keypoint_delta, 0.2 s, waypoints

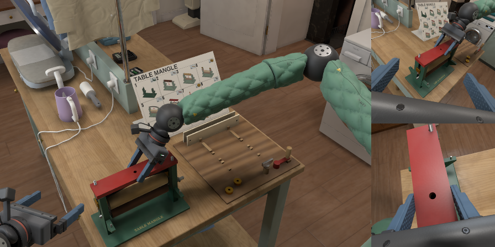R -168 825 801, -54 77 -34, -54 0 84, 58. L -312 667 550, 31 37 88, 94 0 -33, 110. Base. Camera 1032, -1 62 79, 100 1 0

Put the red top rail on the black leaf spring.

R500500500506499491496499508 L500500500500500499500500499 B500500500
